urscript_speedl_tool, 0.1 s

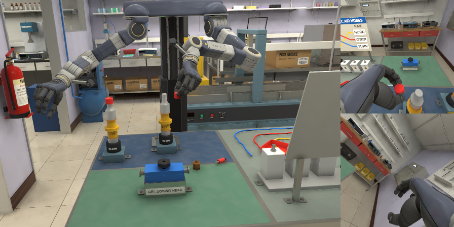R -447 277 928, -26 81 -53, 2 -54 -84, 48, tips 15 15 124, 24 78 126, 6 78 125, -10 40 66, -22 39 60. L 25 247 1041, -49 84 -23, -41 1 91, 21, tips 15 -30 124, 24 -66 125, 7 -66 125, -10 -43 56, -22 -41 51. Base. Camera 488, -1 30 95, 100 3 0

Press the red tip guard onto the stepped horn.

speedl(in_tool([0.000, 0.000, 0.000, 0.00, 0.00, 0.00]), a=5) # right
rq_move(128) # right
set_thumb([0.000, 0.000, 0.000]) # right
set_index([0.000, 0.000, 0.000]) # right
set_middle([0.000, 0.000, 0.000]) # right
set_ring([0.000, 0.000, 0.000]) # right
set_little([0.000, 0.000, 0.000]) # right
speedl(in_tool([0.189, 0.071, -0.032, -0.09, -0.02, 0.14]), a=5) # left
rq_move(238) # left
set_thumb([0.000, 0.000, 0.000]) # left
set_index([0.000, 0.000, 0.000]) # left
set_middle([0.000, 0.000, 0.000]) # left
set_ring([0.000, 0.000, 0.000]) # left
set_little([0.000, 0.000, 0.000]) # left
set_base([0.000, 0.000, 0.00])
